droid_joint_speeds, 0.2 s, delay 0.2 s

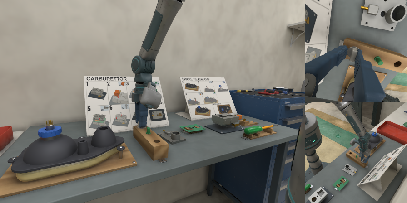R joints -22 64 81 1 36 -75, 613 235 68, -2 1 -100, -99 -12 2, 25. Torso joints 351. Base. Camera -5 393 285, 93 -31 -18, -31 -95 2

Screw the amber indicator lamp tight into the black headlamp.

[0.00, 0.00, 0.00, 0.00, 0.00, 0.00, 1.00, 0.000, 0.000, 0.000, 0.00]
